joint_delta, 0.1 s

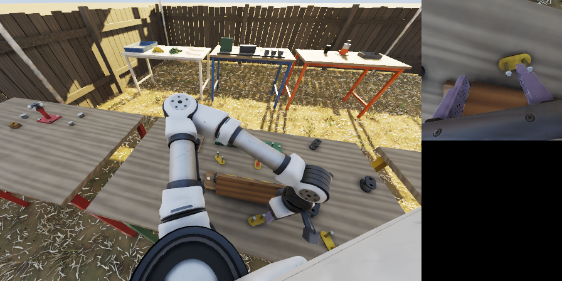R joints 2 104 91 142 82 78 41, 326 -292 102, 0 -1 -100, 6 100 -1, 68. Torso joints 674. Base. Camera 247 -25 618, 67 -22 -71, -31 -95 0

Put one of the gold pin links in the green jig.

R498500499502500500500500 B501503500
